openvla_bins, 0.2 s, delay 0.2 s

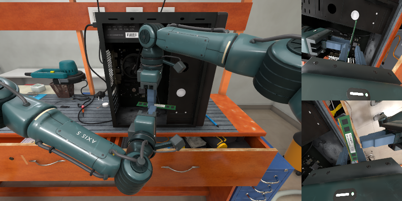R 5 7 482, 0 88 47, -21 46 -86, 26. L 7 40 452, 20 -48 86, 0 87 49, 22. Base. Head 0 29. Camera 1360, 0 -88 -48

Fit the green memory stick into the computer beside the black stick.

128 128 128 128 128 128 53 136 123 132 126 130 129 36 128 128 128 128 128
